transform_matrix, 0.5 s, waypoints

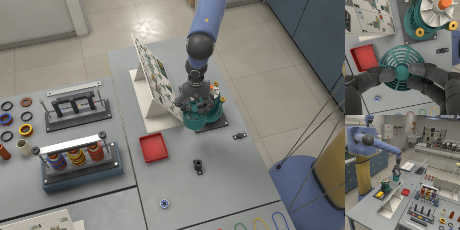R 742 -227 261, -4 0 -100, -97 25 4, 21, tips 0 -24 159, 15 19 160, -15 19 160. Base. Camera 1033 485 1357, -15 -54 -83, -96 27 0
matrix: -0.249 -0.968 -0.040 0.742 -0.968 0.249 -0.003 -0.227 0.012 0.038 -0.999 0.261; gripper: 0.021; thumb: 0.000 -0.024 0.159; index: 0.015 0.019 0.160; middle: -0.015 0.019 0.160
base: 0.000 0.000 0.000

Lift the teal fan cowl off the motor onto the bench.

matrix: -0.057 -0.998 -0.029 0.770 -0.998 0.057 -0.006 -0.200 0.007 0.029 -1.000 0.146; gripper: 0.006; thumb: 0.000 -0.013 0.153; index: 0.015 0.011 0.157; middle: -0.015 0.010 0.156
